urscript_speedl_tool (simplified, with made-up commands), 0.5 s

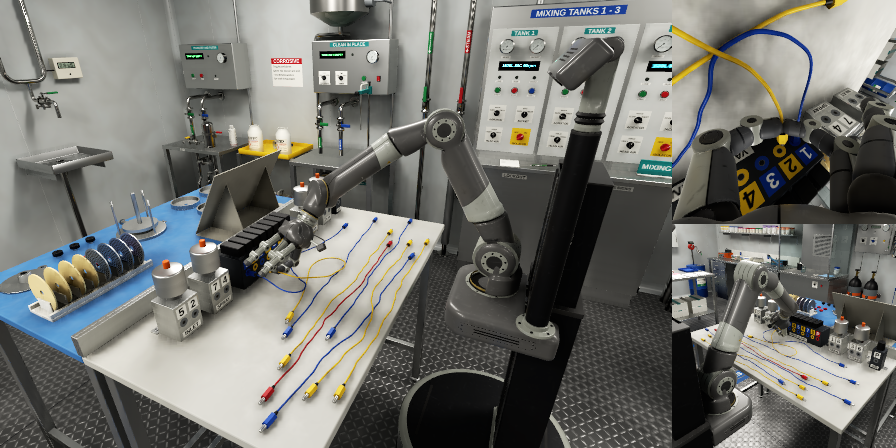R -195 613 973, -53 76 -39, -36 -61 -70, 0, tips 0 -14 158, 30 106 171, 0 8 161, -30 106 171. Base. Camera 668, -1 42 91, 100 2 0

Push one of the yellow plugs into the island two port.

speedl(in_tool([-0.005, -0.005, 0.010, 0.00, 0.00, 0.00]), a=5)
rq_move(254)
set_thumb([0.000, 0.000, 0.000])
set_index([0.000, 0.006, -0.004])
set_middle([0.000, 0.000, 0.000])
set_ring([0.000, 0.009, -0.007])
set_base([0.000, 0.000, 0.000])
